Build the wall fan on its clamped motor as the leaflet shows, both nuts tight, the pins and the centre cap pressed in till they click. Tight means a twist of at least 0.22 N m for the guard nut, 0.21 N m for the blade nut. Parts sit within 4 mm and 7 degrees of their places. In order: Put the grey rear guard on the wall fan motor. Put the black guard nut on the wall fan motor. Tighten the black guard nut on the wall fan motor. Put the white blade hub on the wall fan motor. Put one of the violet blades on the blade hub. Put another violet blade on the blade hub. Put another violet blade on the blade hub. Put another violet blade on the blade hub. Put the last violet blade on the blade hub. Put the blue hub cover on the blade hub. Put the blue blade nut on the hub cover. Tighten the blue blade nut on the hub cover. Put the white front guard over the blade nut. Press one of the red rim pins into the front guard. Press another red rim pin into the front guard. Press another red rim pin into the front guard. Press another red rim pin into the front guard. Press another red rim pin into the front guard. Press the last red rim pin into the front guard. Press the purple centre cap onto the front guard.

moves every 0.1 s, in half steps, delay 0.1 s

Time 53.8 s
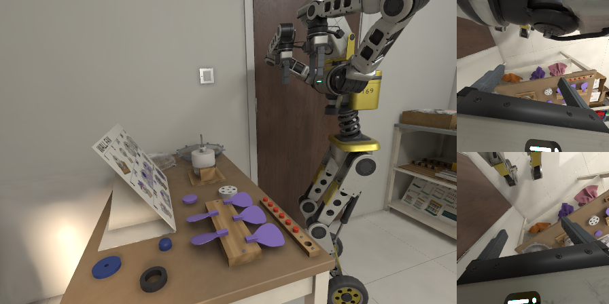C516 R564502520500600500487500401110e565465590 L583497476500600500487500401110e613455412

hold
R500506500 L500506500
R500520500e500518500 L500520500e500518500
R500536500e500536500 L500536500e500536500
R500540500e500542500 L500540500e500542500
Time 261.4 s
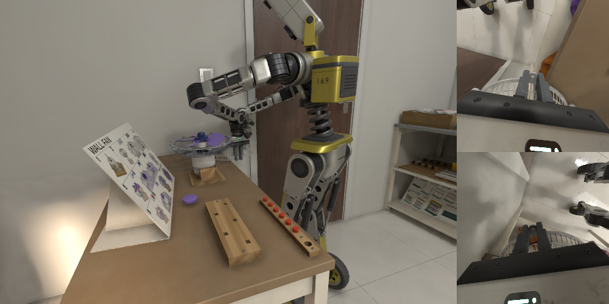C516 R515594587500600501578500437016e584516592 L507593528500600501406500465016e470508473

R497458503500498500500 L501460501
R499432501 L501434501
R499414501 L500416500
R500404500e508448524 L500404500e490452487
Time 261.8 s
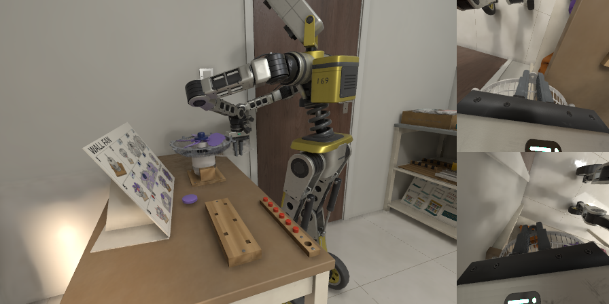C516 R515586587500600501578500438016e585512595 L507585528500600501407500464016e469504472

R500400500e506444523 L500400500e493450487
R500396500500500500500 L500398500e494454486
R500396500 L501398499e495452487
R500398500 L501400499
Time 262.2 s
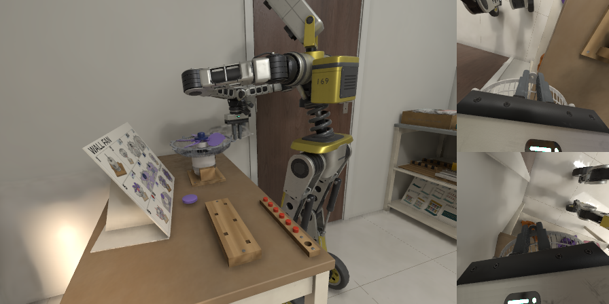C516 R515560587500600501578501438016e586498600 L507560528500600501407500464016e467491468

R500404500 L500404500
R499420501 L500422500
R499442501 L500442500
R500470500 L500470500
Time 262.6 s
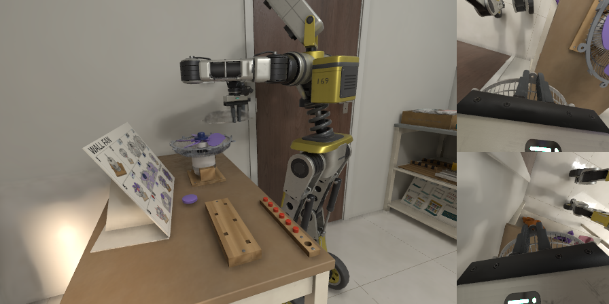C516 R515543587500600501578501438016e586491601 L507542528500600501407500464016e467485467

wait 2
R499500501
hold
B499500503
B498500513
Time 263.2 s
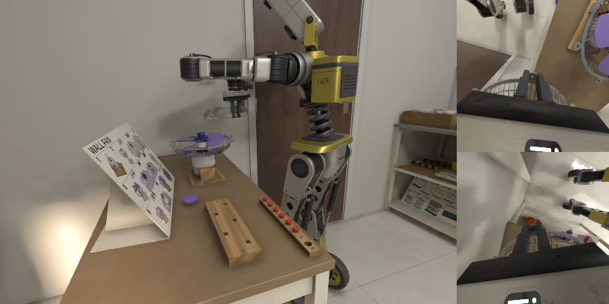C516 R515539587500600501578500438016e586489601 L507538528500600501407500464016e467484467

B497500526
L500500497 B496500539
B495500551
R499498499 L500500497 B493499560
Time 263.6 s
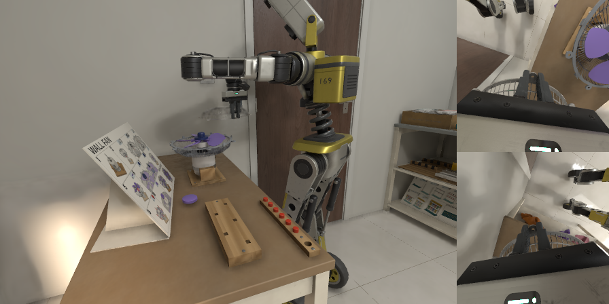C516 R509539580500600501583500444016e579489599 L505538521500600501409500458016e470484457

B492499567
R500498497 B492500571
B492500572
B492499571
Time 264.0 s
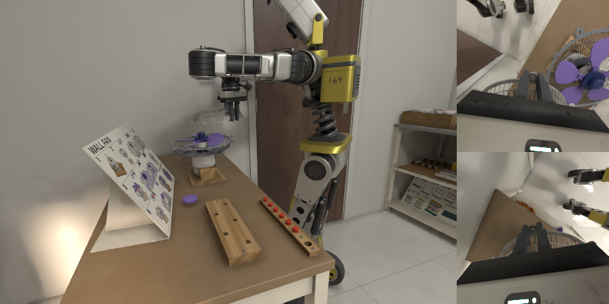C516 R494539556500600501594500465016e555489589 L504538497500600501422500438016e487484424

B493499567
R501500501499500501500 B493500561
B494500552
B495500541
